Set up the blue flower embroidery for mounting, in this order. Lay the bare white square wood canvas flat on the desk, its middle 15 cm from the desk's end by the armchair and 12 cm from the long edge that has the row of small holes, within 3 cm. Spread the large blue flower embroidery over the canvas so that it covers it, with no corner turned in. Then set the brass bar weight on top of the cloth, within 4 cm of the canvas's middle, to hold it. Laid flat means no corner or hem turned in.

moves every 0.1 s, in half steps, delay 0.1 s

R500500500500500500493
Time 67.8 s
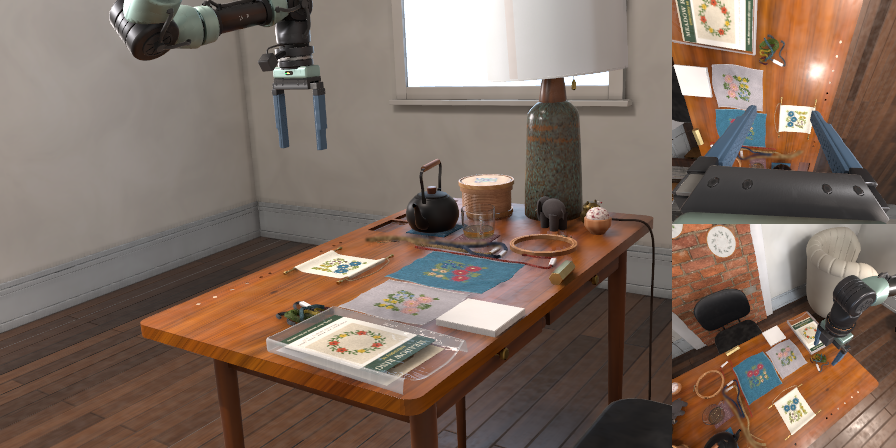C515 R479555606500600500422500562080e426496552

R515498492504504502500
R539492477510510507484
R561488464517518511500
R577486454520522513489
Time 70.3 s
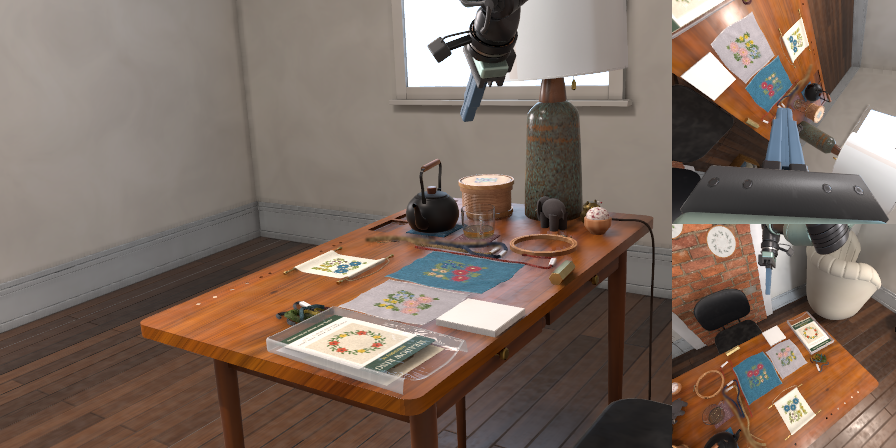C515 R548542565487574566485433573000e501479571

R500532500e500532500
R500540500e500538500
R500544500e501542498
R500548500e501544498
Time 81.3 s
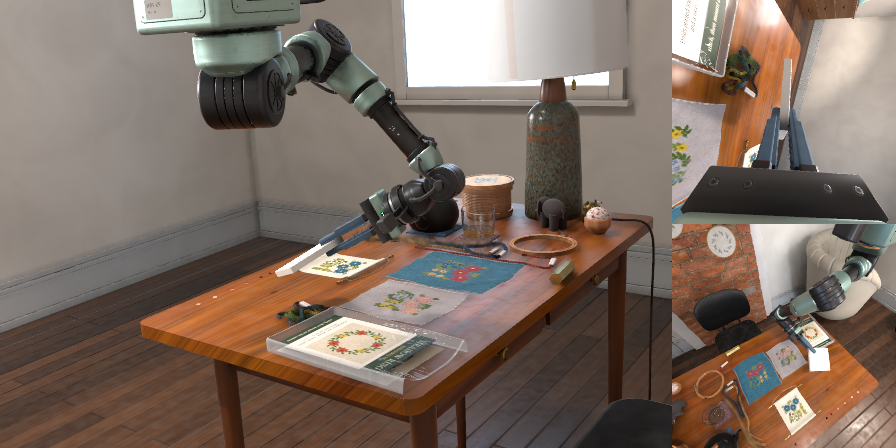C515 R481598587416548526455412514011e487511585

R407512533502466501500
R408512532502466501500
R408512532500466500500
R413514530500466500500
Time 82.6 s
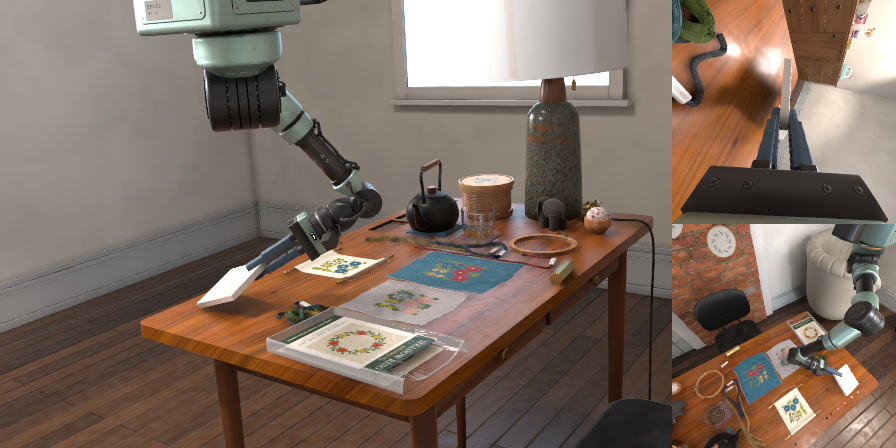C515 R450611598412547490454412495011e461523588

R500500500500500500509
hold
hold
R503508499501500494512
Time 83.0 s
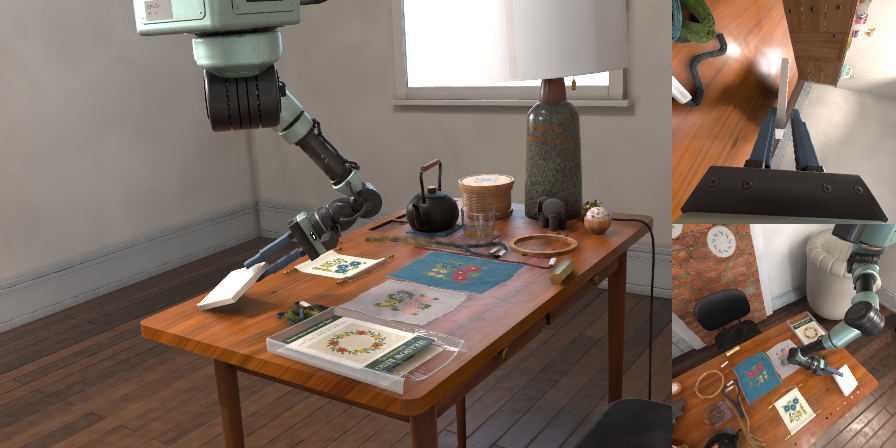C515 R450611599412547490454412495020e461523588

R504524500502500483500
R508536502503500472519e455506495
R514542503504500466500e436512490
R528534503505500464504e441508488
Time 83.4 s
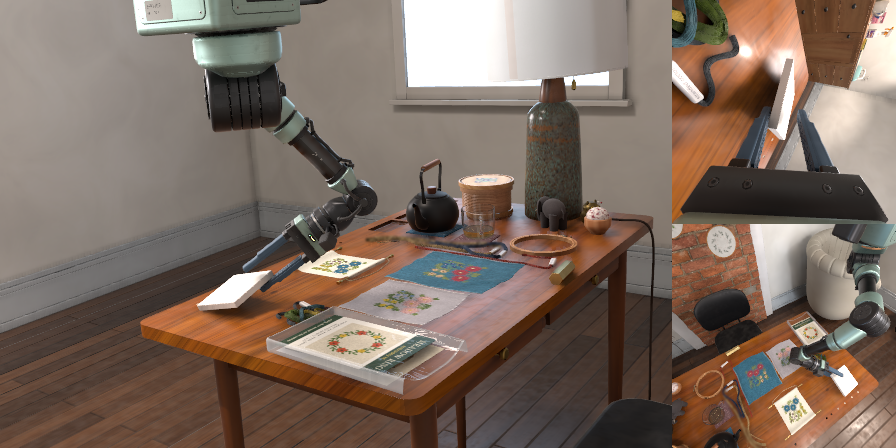C515 R451617599420560491441420493046e452524587

R542518506505500464500e454496490
R548496507505502464500e458476490
R544466507504506466500
R547452513501512467500
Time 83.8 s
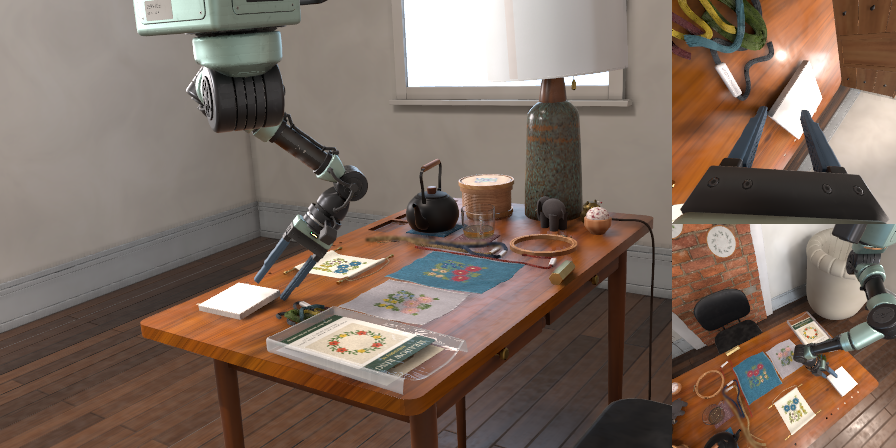C515 R460618600439579494421439492049e442519585

R558458523499518470500
R573472537497522474497
R586488548496526478500e527494509
R594498552495530479500
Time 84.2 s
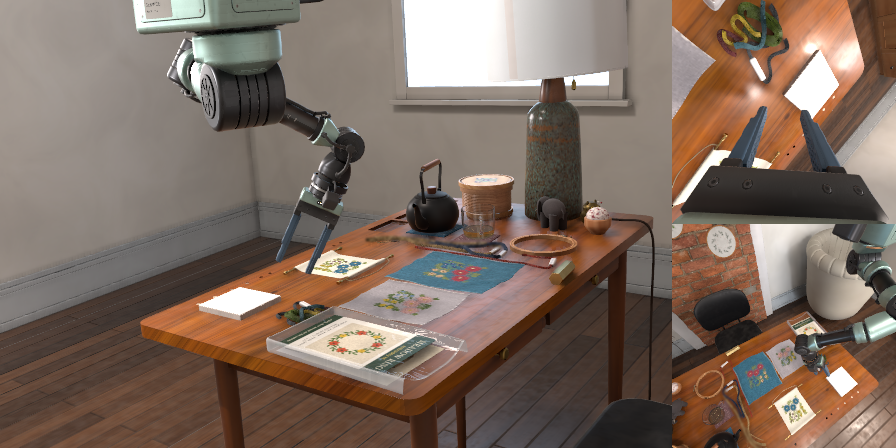C515 R475610606458591501410458505046e442514584

R596500553497530480500
R594500552497530480500
R595498555497530480500e548514511
R594500552497530480500
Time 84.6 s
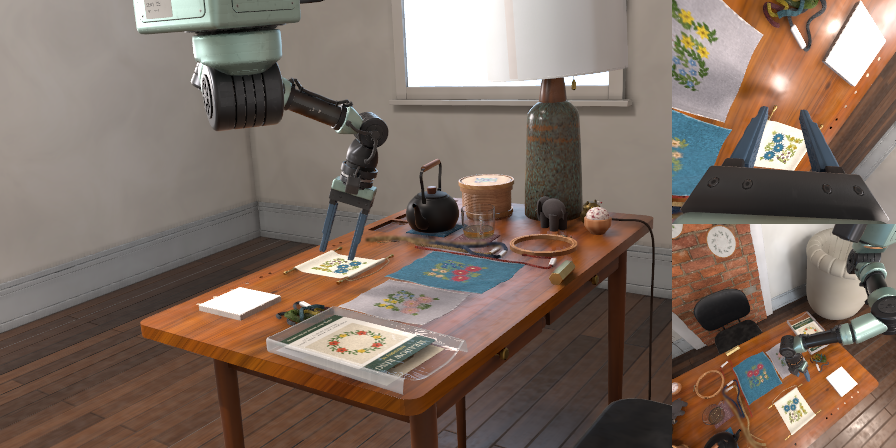C515 R496610618472596505408472528046e452518587

R597498552496530478500
R595498551496530478500
R594498552497528479500e559524503
R594504550497528480497e572526499
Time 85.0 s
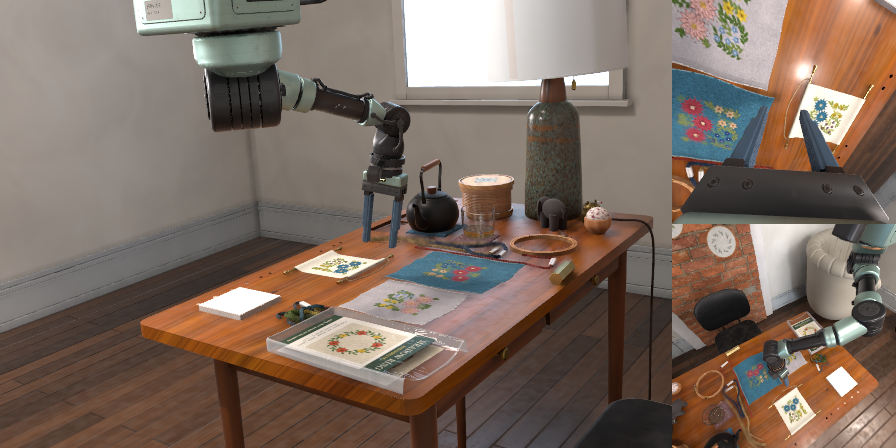C515 R517610629490599506414488549046e464524588

R590512548497528480500e580534493
R565528535499520484500
R529544517
R506540505501502498500
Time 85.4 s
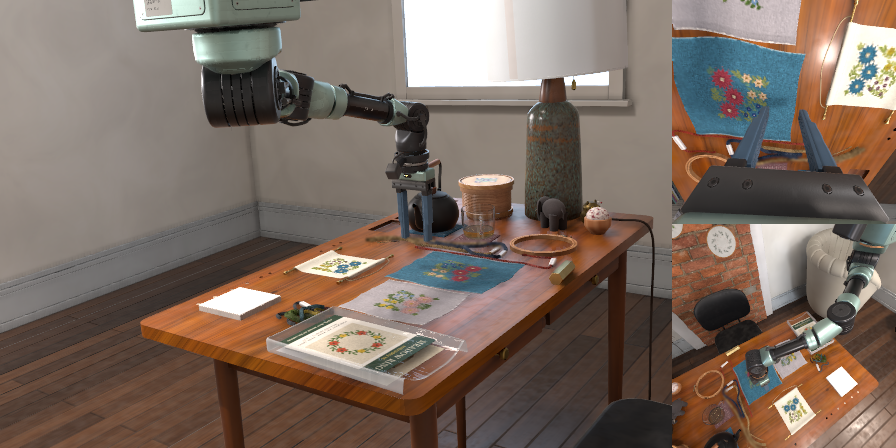C515 R534614638503600504422500563043e478532586

R502520501
R500504500
hold
hold
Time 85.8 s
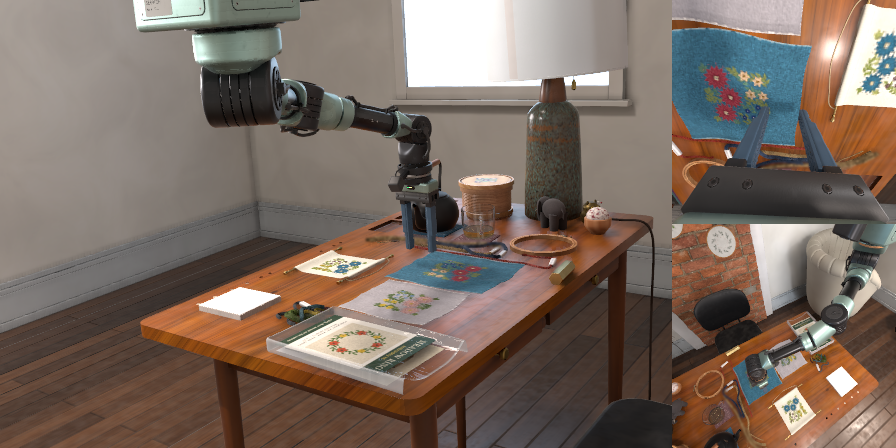C515 R534618638503600504422500563043e479533586

R502522501
R504542502
R502542501
R500530500500500500488
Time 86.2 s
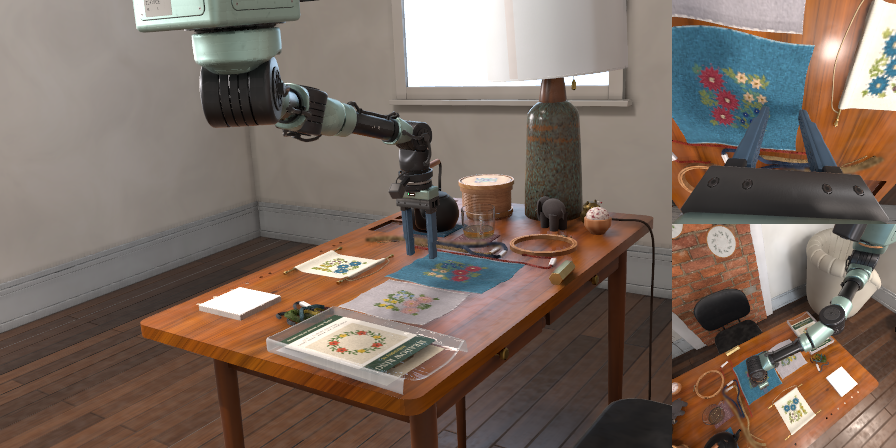C515 R535624638503600504422500563043e482538584

R503516499
R504506497500500500479
R504502497
R504502496500500500490
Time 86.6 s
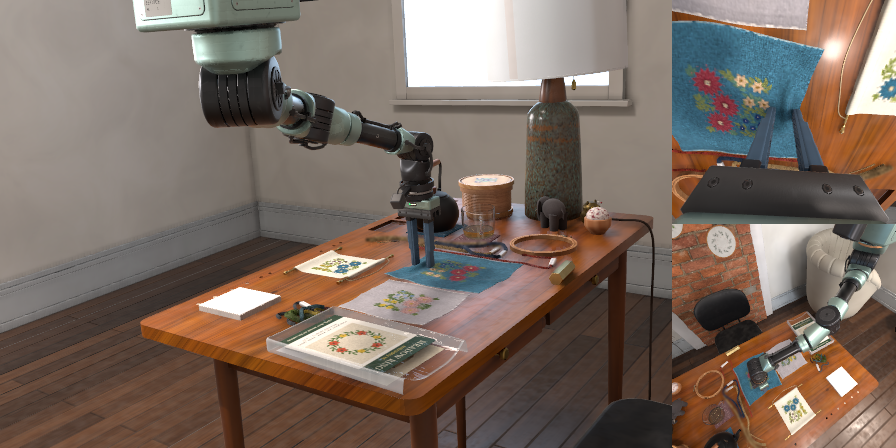C515 R535627638503600504422500563020e484539584

R504502496
R504502497500500500495
R504502496500500500495
R505502494
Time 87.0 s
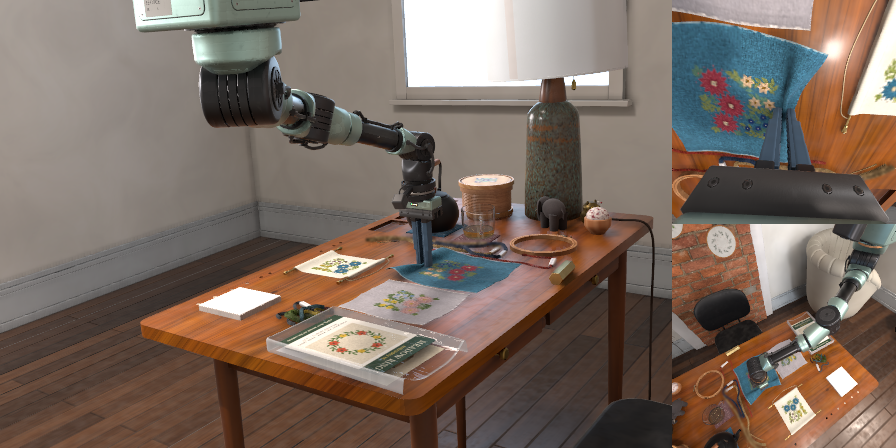C515 R536627637503600504422500563007e484539584

R505502494
R504500496502500501500
R504486497507500508500
R500468500512500515500
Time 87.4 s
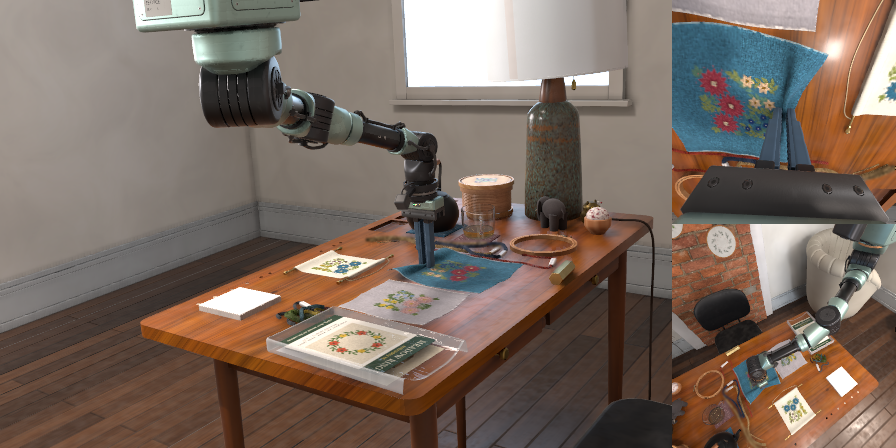C515 R537626636502600505422498563007e484538584

R500454500516500522500e512458506
R500446500519500525500e523452503
R502438501519500525500e528454498
R500432500520500523500
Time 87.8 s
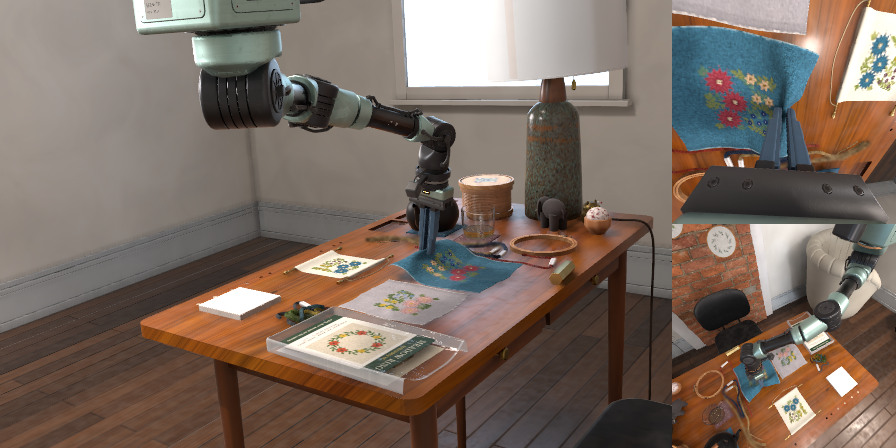C515 R537616636486597518424477562007e487528585

R502424496516500522500
R504416497515500519500
R504414496513500518500
R504414496513500518500e526452489
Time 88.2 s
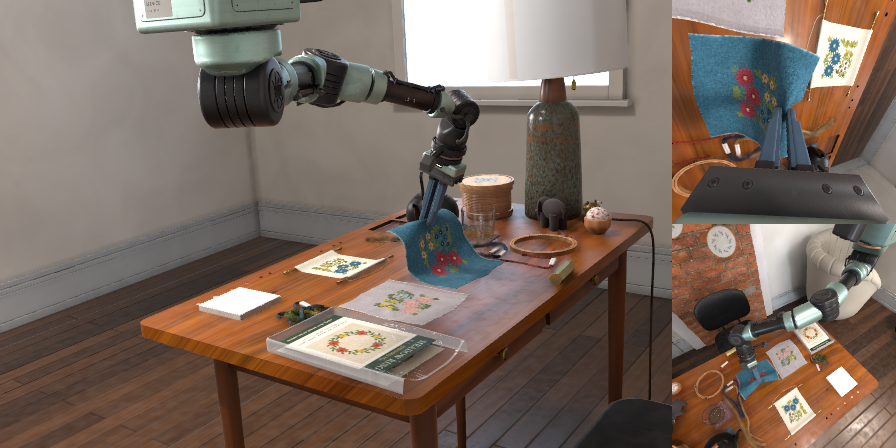C515 R538598636471591531429458557007e491518584

R506414496512500517500e528452485
R504418497512498515500
R504432497512498513500
R504452497508500511500
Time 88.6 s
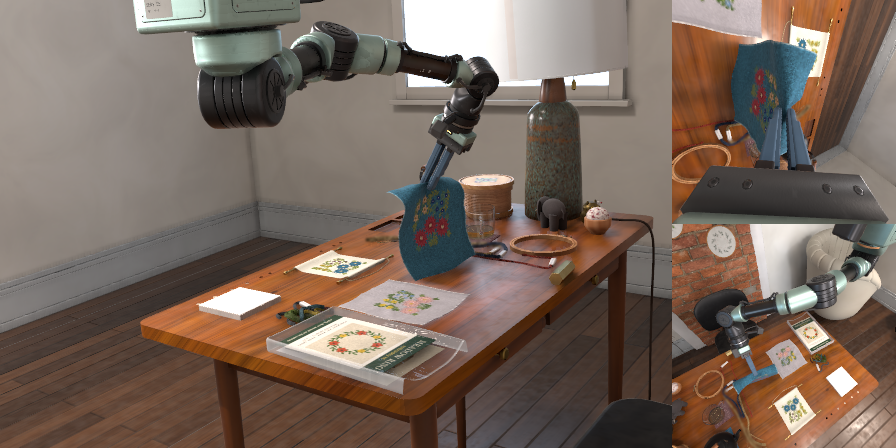C515 R539580635461583539435445552007e496509581

R501474498
R500492500
hold
hold
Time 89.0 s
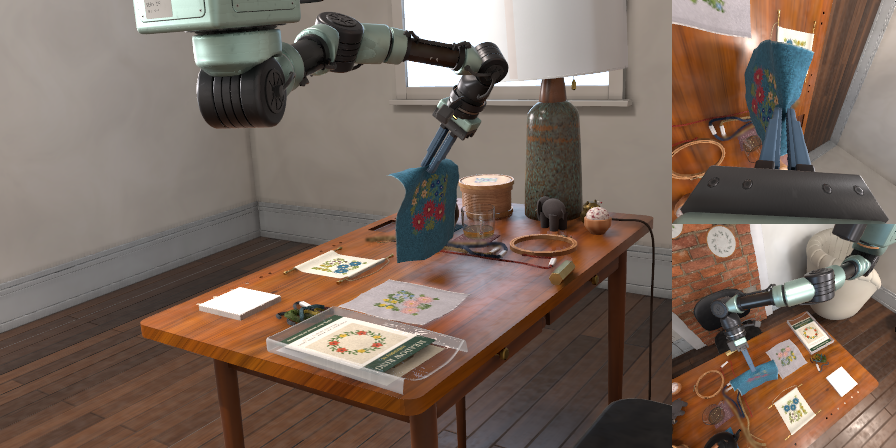C515 R539575635458581541437441551007e497508580

hold
hold
hold
hold
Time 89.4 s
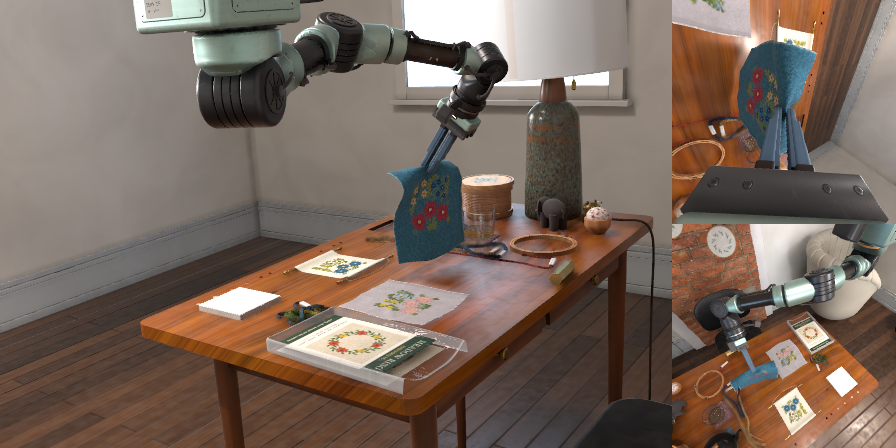C515 R539575635458581541437441551007e497508580

hold
hold
hold
hold
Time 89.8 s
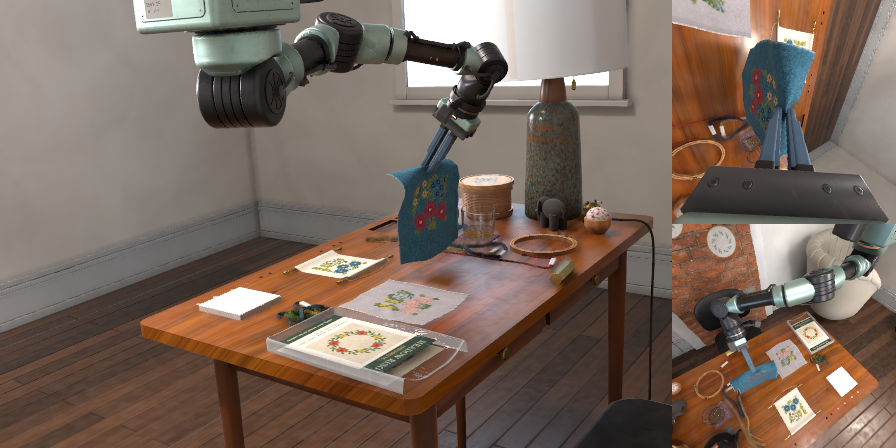C515 R539575635458581541437441551007e497508580

hold
hold
hold
hold
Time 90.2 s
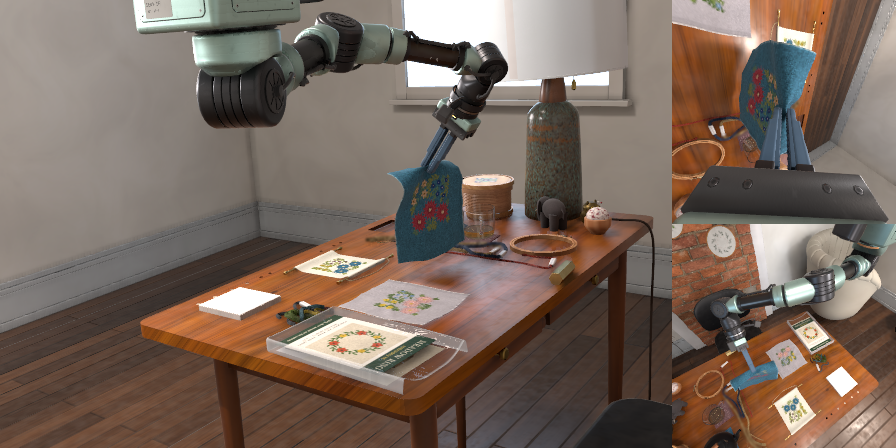C515 R539575635458581541437441551007e497508580

hold
hold
hold
hold
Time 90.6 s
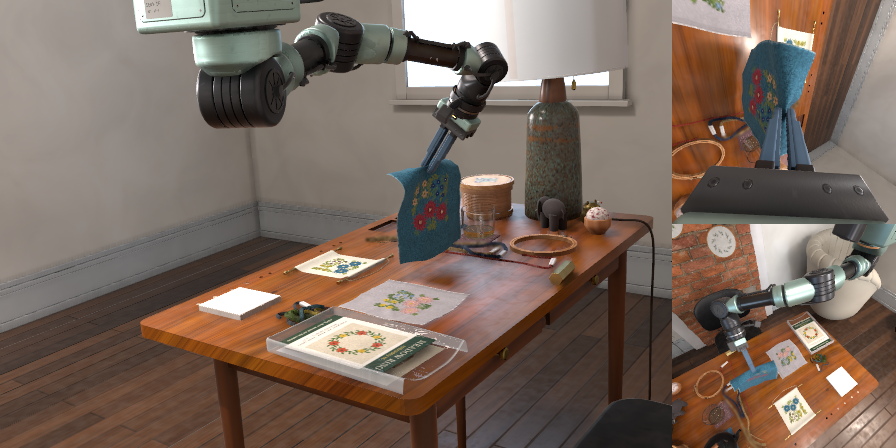C515 R539575635458581541437441551007e497508580

hold
hold
hold
hold
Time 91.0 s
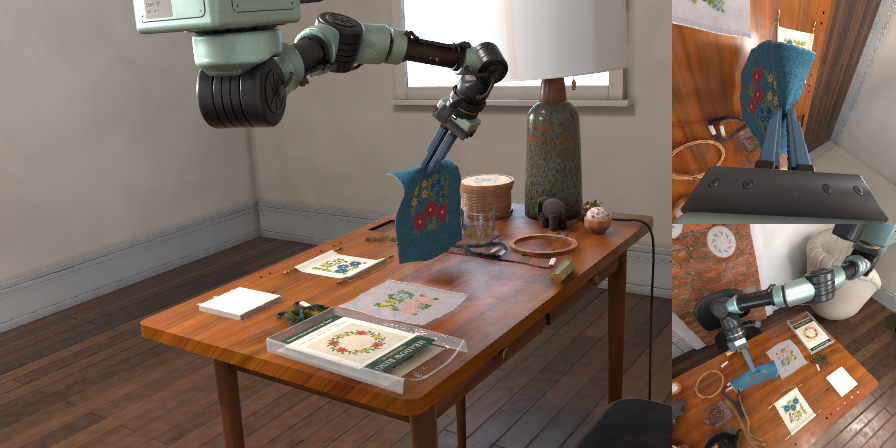C515 R539575635458581541437441551007e497508580

hold
hold
hold
hold
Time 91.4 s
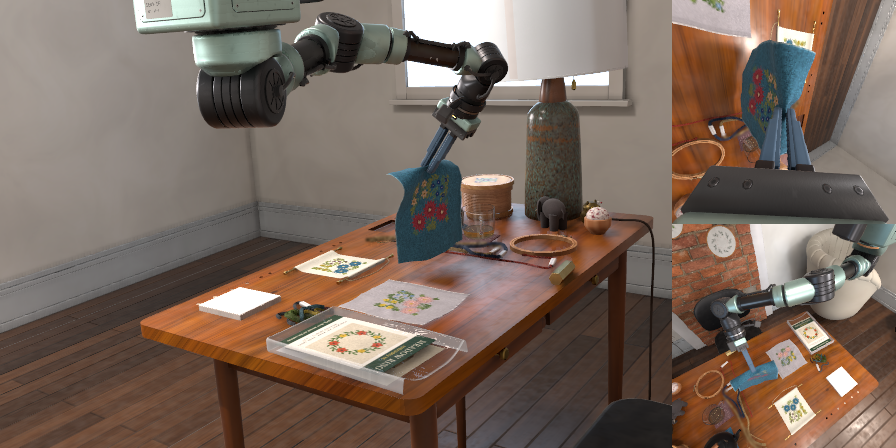C515 R539575635458581541437441551007e497508580

hold
hold
hold
R482500500500490500500
R464500500501478498500
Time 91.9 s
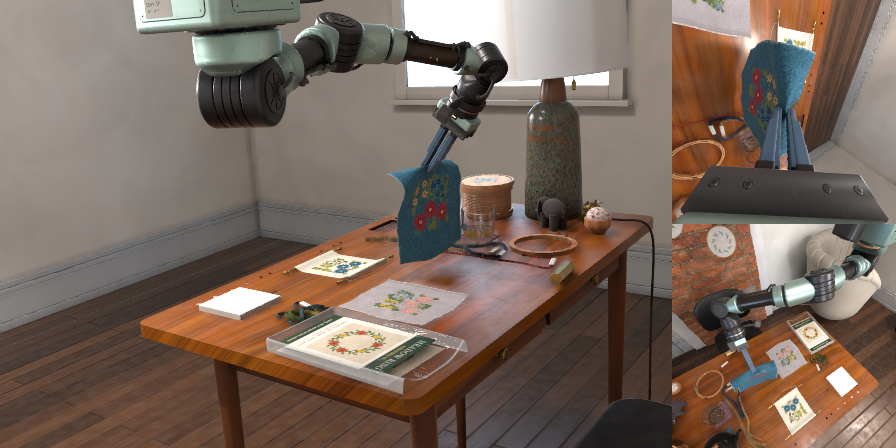C515 R539575634458581541437441550007e497508580

R454500502500468496500
R449502503500464496500
R445502501500464496500e476496508
R444500501500464496500
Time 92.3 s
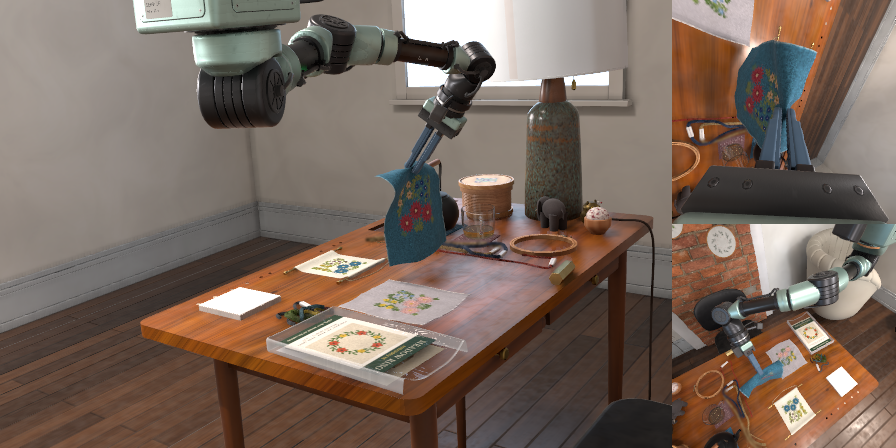C515 R528575635451582530425443533007e492508582

R445500501500464496500
R448502501500464496500
R448500501502464496500
R448500501503464495500
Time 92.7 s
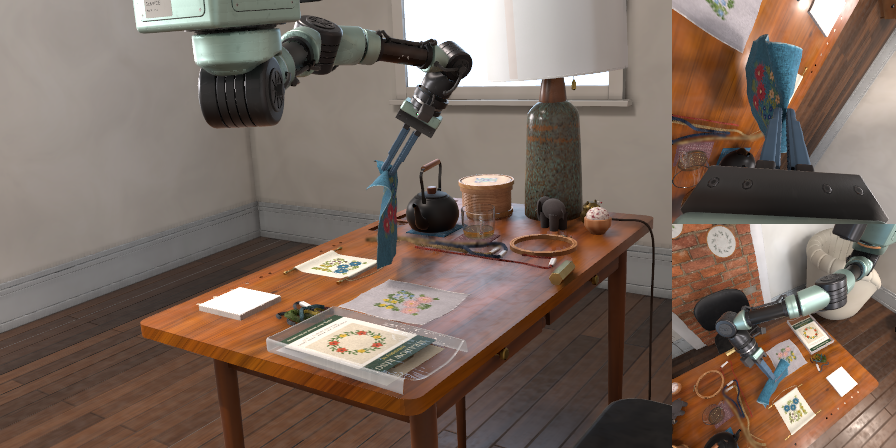C515 R516575635448584516416446510006e486509585

R448500501500464496500
R447502502500464496490
R448502501500464496500
R448500501500464496500e471496503
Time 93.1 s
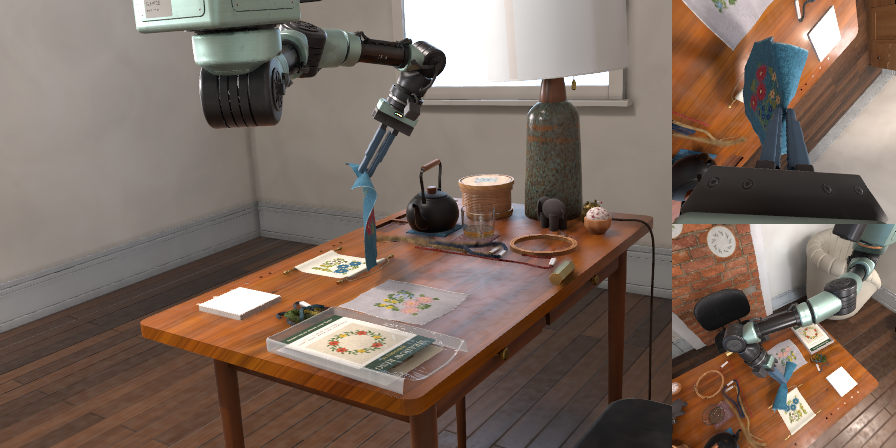C515 R504575636449586502415449486002e479510587

R450500501500464496500
R452498502503464495500
R450500501501464494500
R449500503500464496500
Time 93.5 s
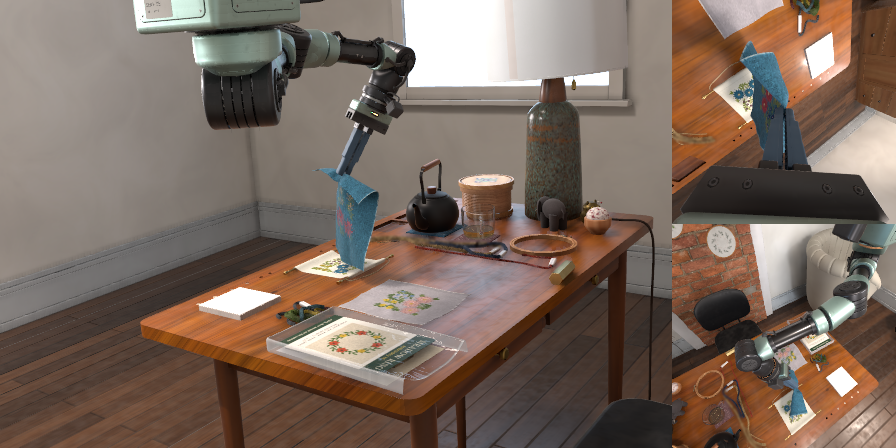C515 R493575636453588489420453463002e472510587

R450502501500464496500
R451502500502464496500
R447504498502464496500
R444510492499466497500
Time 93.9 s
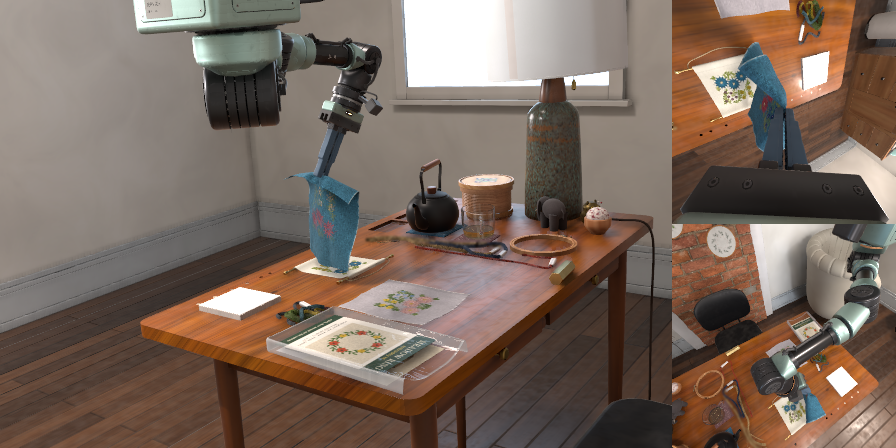C515 R482576636461589477432456442002e465511588

R439520478496468498500
R435528465496472500500e429502493
R439536451494484504500e428498488
R448542444493494505500e435502487
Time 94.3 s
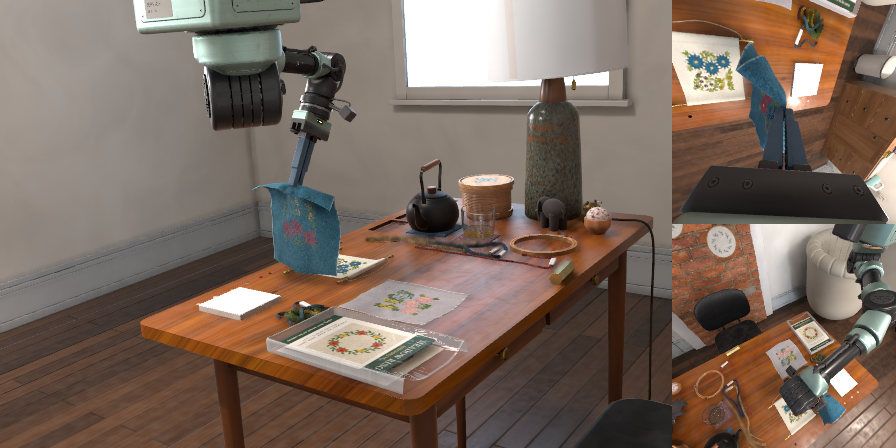C515 R468581631468589467446454429002e450512586

R455546443493498505500
R457550444494500504500
R457552444495500502500
R457552444
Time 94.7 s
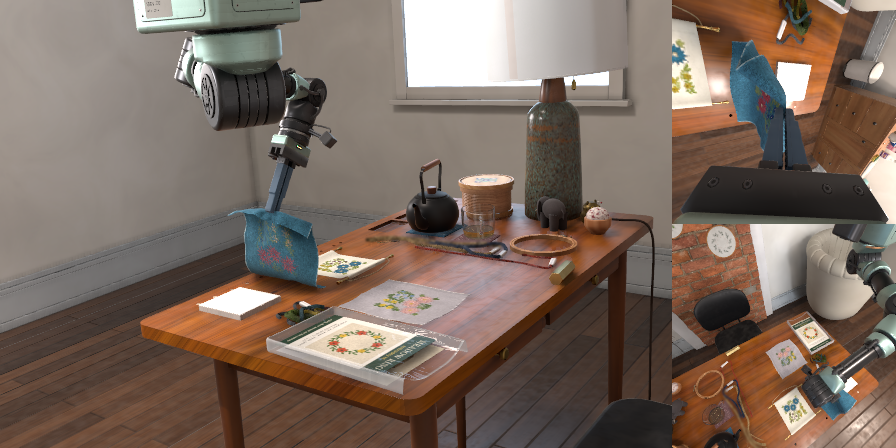C515 R458591618465586463449449431002e436515583

R458548445e449506476
R458544445
R457536447504500497500
R457532447507500495500
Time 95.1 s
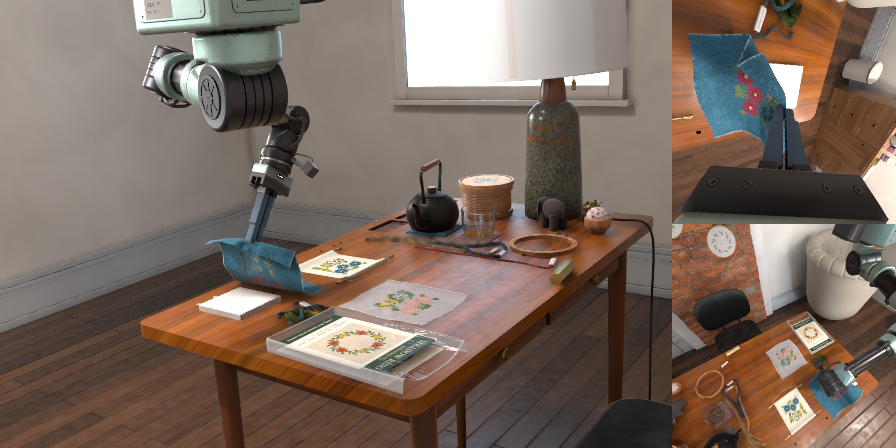C515 R448602606466586462449449431002e424516576

R460530446510500494500
R461528449510500494500e446488452
R463530454512500490500
R468534461516500486500
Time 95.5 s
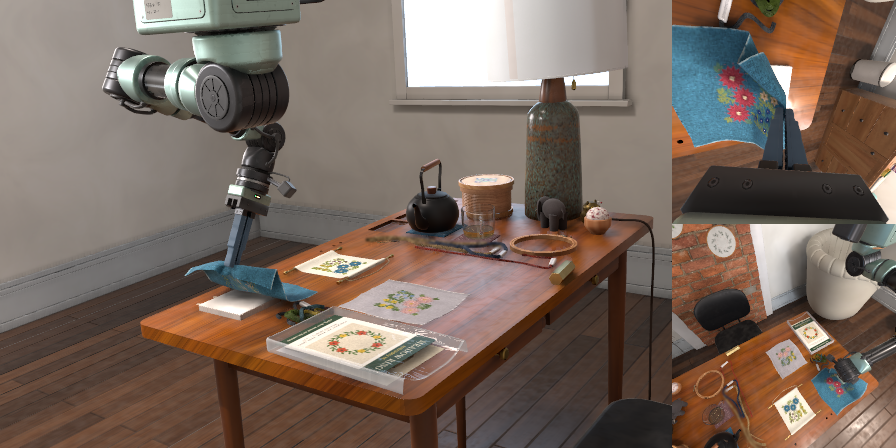C515 R439609595470590469446457427002e411514565

R478538473524500483500
R488540483528500480500
R494540490529500479500
R494536495529500479500
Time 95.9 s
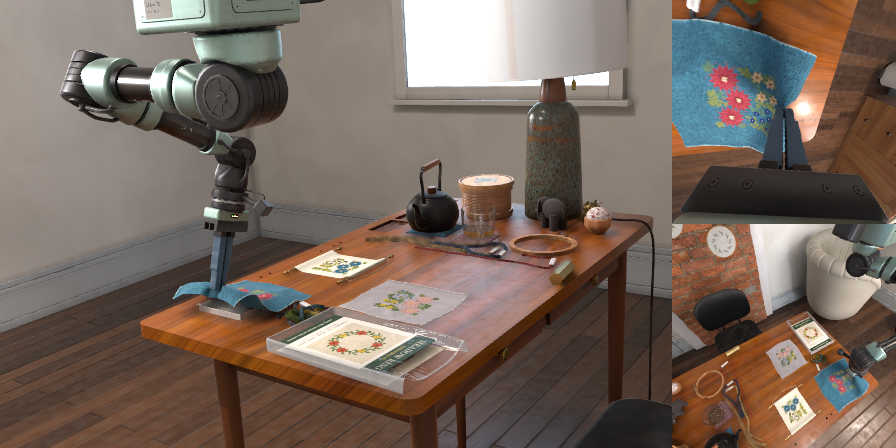C515 R435617589483598487441479422002e399517549

R496528496525500481500
R498522495518500487500
R499512497510500494500
hold
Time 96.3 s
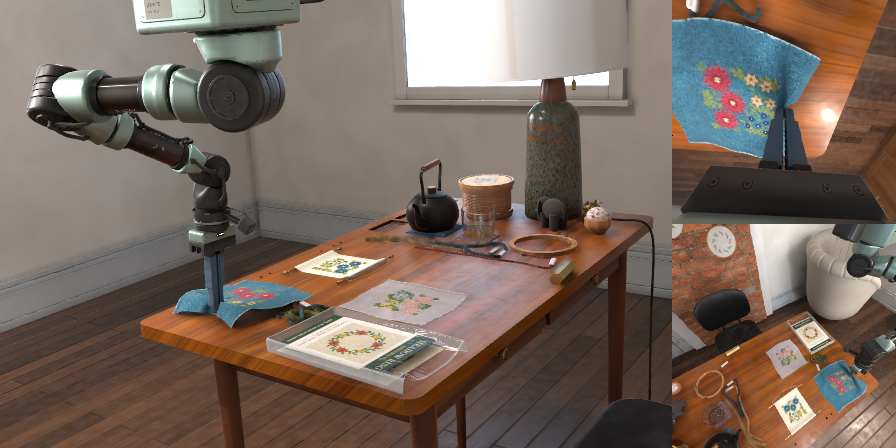C515 R434623588495600503440499420002e394520538

hold
R493500492
R488500483500500500515
R488502480e494490481
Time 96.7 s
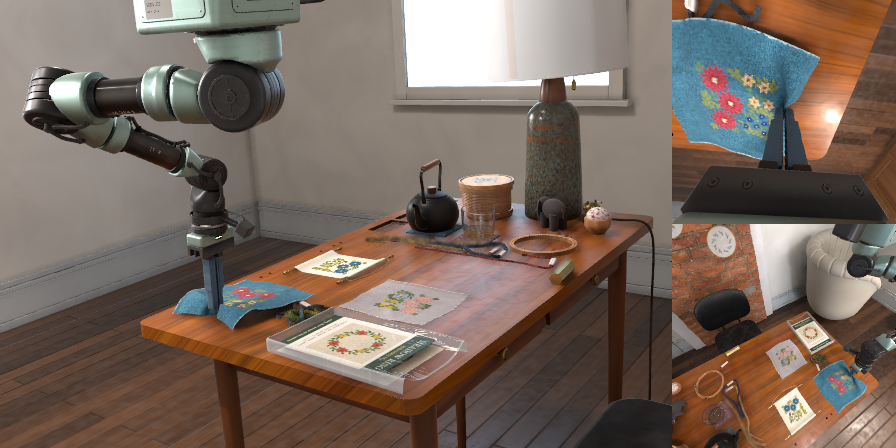C515 R433623587495600503440500420005e393520536

R488500485500500500522
R488500487
R489500486498498499519
R488500483
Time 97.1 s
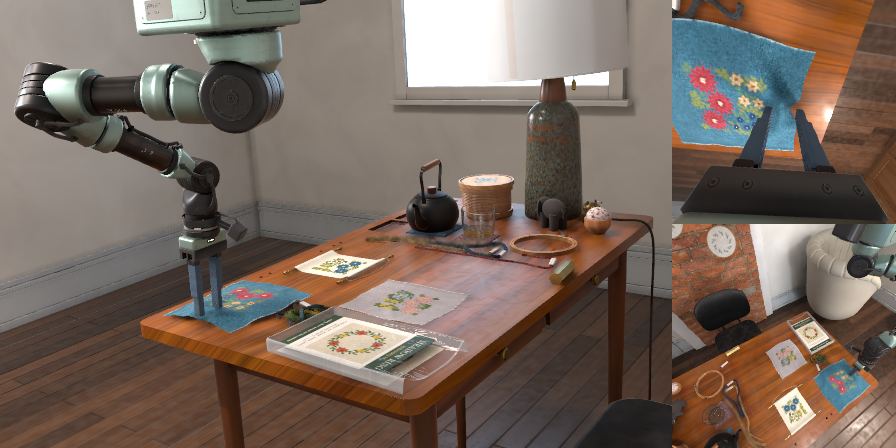C515 R430623584496600503440500420041e392518533

R489496486500500500500
R493474492
R501448498
R513432502500504500500e504450496
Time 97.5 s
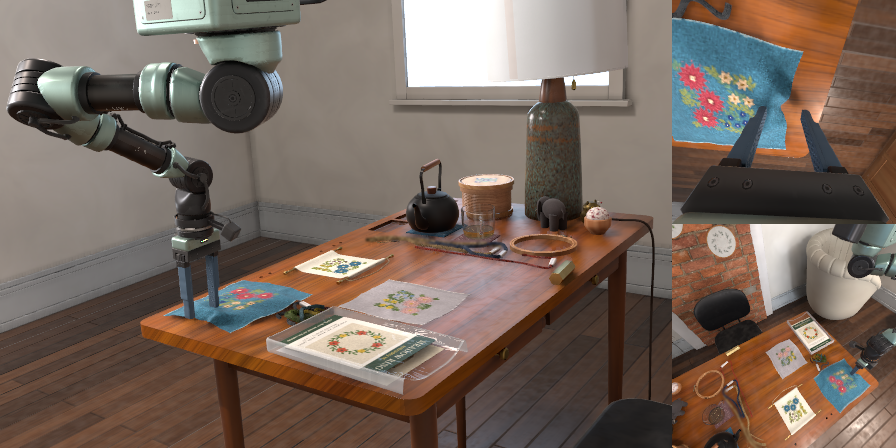C515 R429619581496600503441500420050e392513529

R528432507502508501500e508450506
R555450515504514502500e511472530
R583472522504520500500e515496555
R596486527504524500500e521508573
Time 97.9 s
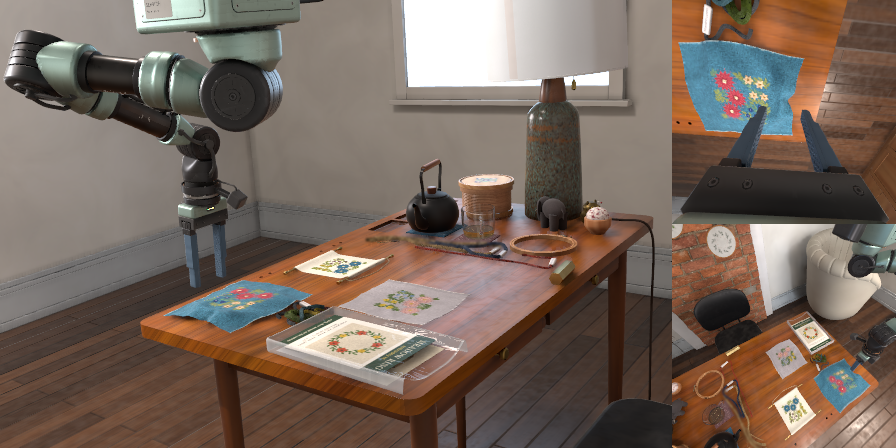C515 R438606583495600506434501425050e394507535

R598492527506524501500e530512582
R598492527506524501500
R599490526506524501500
R599492526506526501500
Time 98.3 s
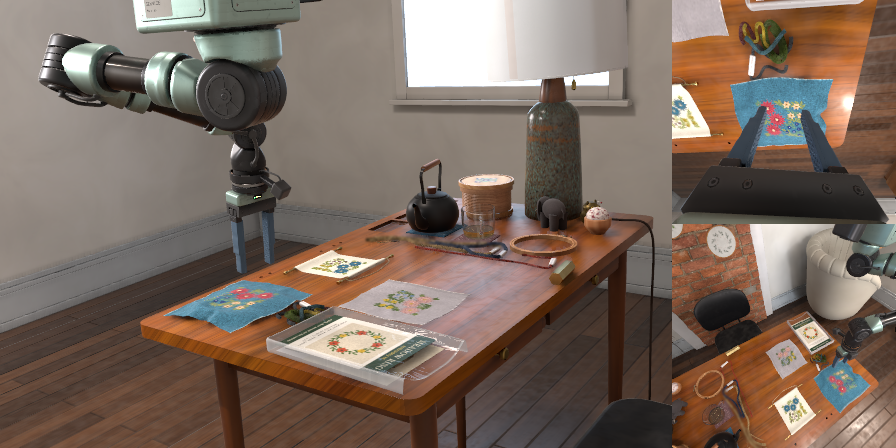C515 R460604589496599511421504438050e402510554

R599492526507526499500e558514576
R599492526507526499500e566508574
R600492524506524501500e571508572
R600494524506524501500e577512566
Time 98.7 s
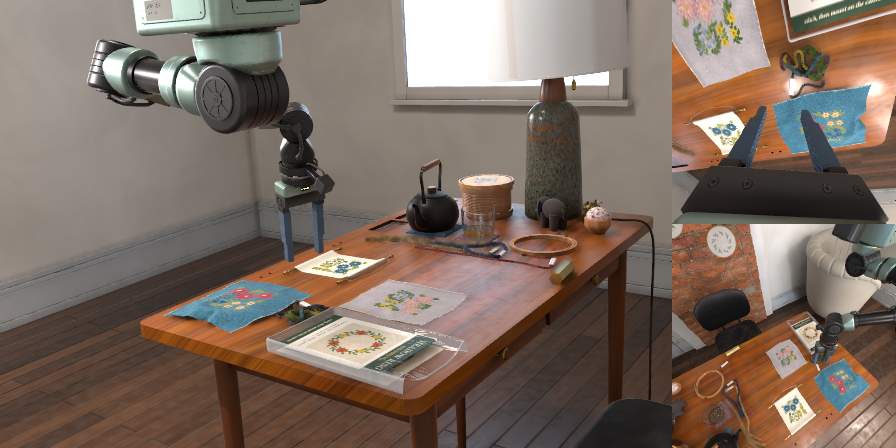C515 R482602594498599516411506455050e417512571

R601496522506526501500e574512558
R602494520506526501500e579510551
R600496519506526501500e583508544
R601498518507526499500e580510536
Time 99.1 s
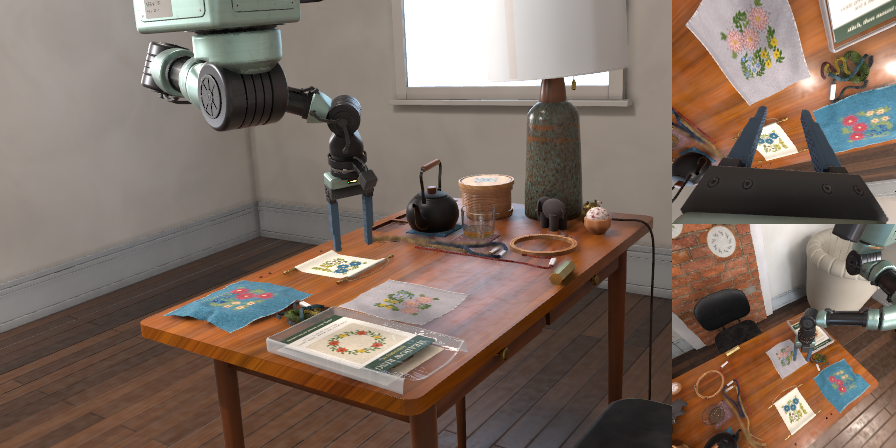C515 R505601599500598521404506474050e436515582

R602498516507526499500e581508530
R603500514506526501500e586508526
R604502512506528501500e587510519
R603502510507528499500e586510512
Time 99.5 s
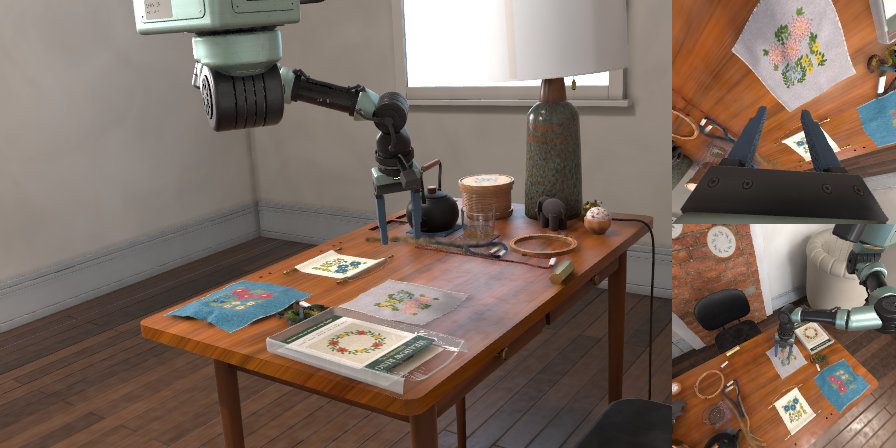C515 R527601602504597525400506494050e455517588

R602502507507526499500
R602502507507526499500
R602506507508528502503
R603506505508528502500e589510489
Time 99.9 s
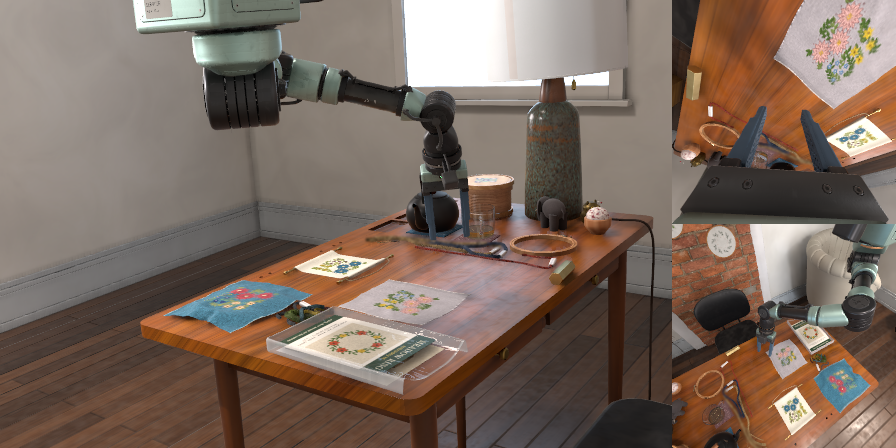C515 R550602603510595528401505515050e475520588

R604506503507526499500
R604506503507526499500
R602506502507528499500
R603506501507528499500e582514466
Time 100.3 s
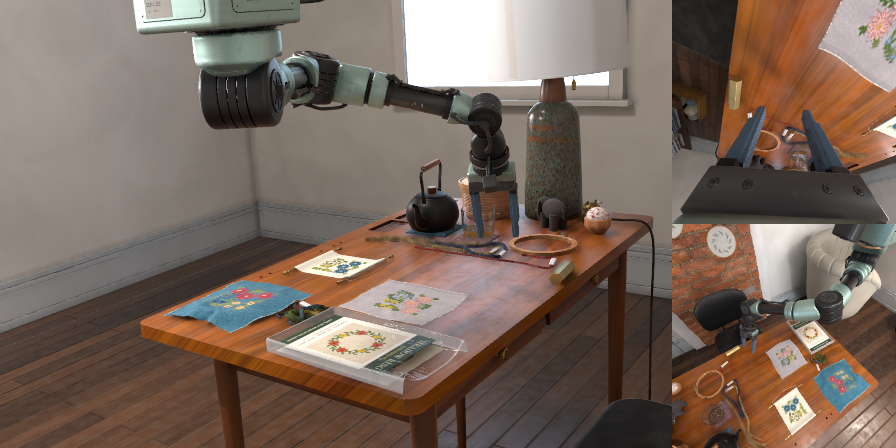C515 R573604604515594531407503536053e494524583

R602508502506526501500
R592522504506524501500
R575536502505520498500
R541544503505512498500
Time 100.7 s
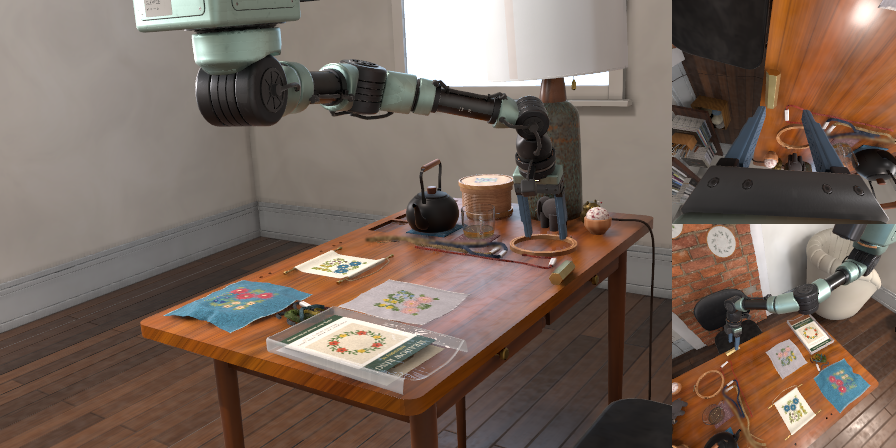C515 R594607604520593531415500553053e511530572

R513546502503504499500
R499530502
hold
R499500502
